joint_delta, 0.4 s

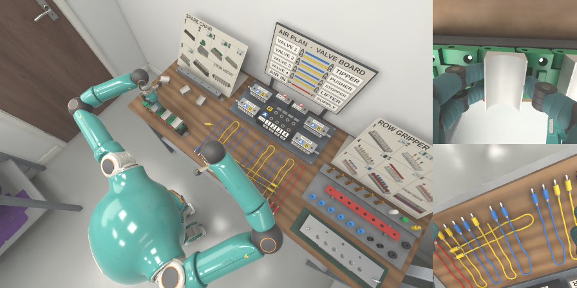R joints 126 39 -55 103 112 -108 8, 371 10 1088, 0 0 -100, 0 100 0, 126, tips 0 -75 146, 12 74 147, -12 74 147. L joints -38 85 70 115 -80 99 -58, 285 521 945, -3 -1 -100, 32 -95 0, 31, tips 0 24 145, 12 -24 146, -12 -25 146. Torso joints 406. Base. Camera 305 -184 1905, 14 34 -93, 86 -51 -6

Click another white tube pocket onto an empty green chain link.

R501500500499500500500500 L502502502496503504500485t500488496i500510498m500510497 B500500500
